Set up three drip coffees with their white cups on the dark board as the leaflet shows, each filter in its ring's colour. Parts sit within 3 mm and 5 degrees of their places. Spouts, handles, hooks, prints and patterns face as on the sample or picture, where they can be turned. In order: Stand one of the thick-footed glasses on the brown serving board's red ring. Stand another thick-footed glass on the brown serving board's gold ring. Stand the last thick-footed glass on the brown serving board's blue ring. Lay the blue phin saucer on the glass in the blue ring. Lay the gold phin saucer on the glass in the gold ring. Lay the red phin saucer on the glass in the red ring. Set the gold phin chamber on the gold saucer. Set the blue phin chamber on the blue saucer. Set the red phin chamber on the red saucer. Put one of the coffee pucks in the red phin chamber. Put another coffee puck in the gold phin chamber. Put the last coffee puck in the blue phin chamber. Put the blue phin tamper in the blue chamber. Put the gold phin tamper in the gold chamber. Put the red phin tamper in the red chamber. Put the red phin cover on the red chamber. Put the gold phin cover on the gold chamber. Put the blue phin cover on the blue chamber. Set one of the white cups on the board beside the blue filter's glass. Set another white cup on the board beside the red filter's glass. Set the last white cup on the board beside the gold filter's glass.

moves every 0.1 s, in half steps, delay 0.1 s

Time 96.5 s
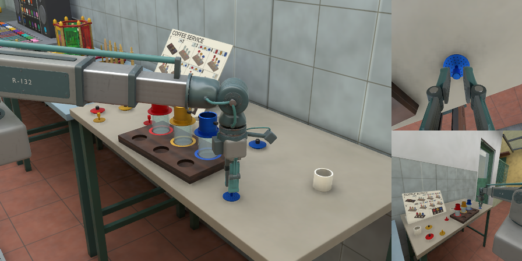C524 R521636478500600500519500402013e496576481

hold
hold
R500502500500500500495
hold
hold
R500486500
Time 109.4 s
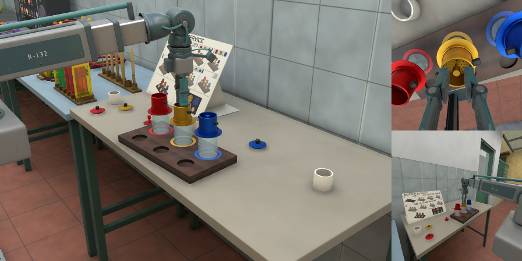C524 R489605549500600500536500407021e466551539

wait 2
R494490509
R486478520500500500509
R470468546
R455466570
R441468593
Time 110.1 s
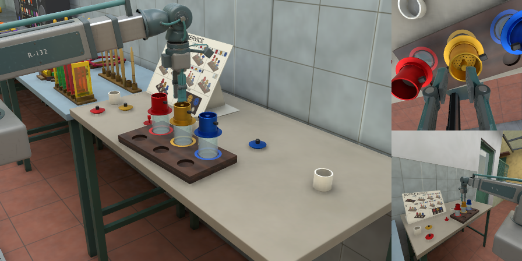C524 R487602553500600500536500407030e465549541

R434472606
R431478611
R428488614
R428502614
R428518612
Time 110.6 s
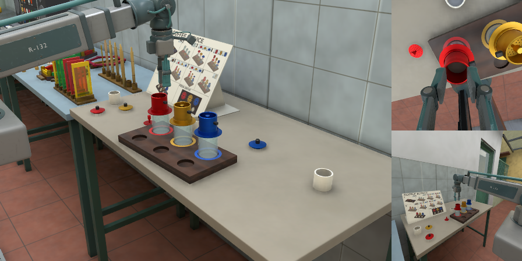C524 R474597574500600500536500407030e454545558

R433540607
R438562599
R448586583
R457604567
R470614546
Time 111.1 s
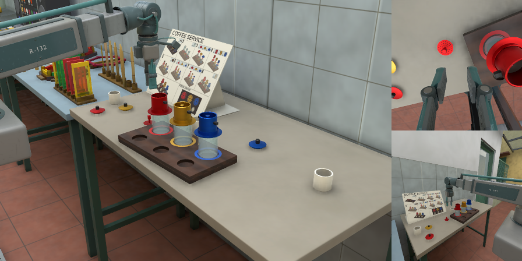C524 R461608594500600500536500407030e444551576

R479616530
R489598517
R494572509500500500500
R499542504
R499520501
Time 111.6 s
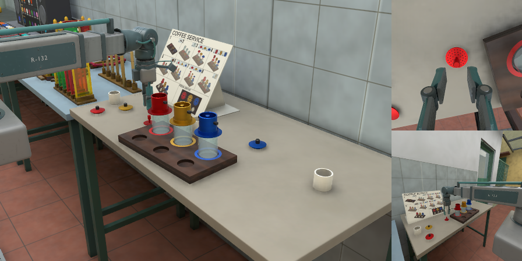C524 R458628599500600500536500407030e440569581

hold
hold
hold
R500516500
R500532500
R500538500
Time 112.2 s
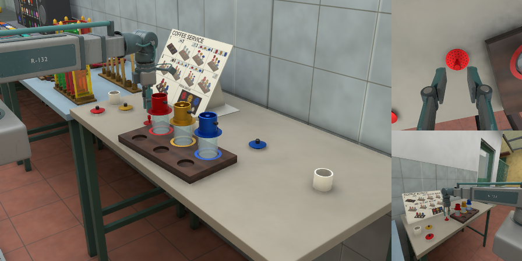C524 R458629600500600500536500407030e440571581

R500532500500500503477
R500520500
R500512500
R500506500500500500500
hold
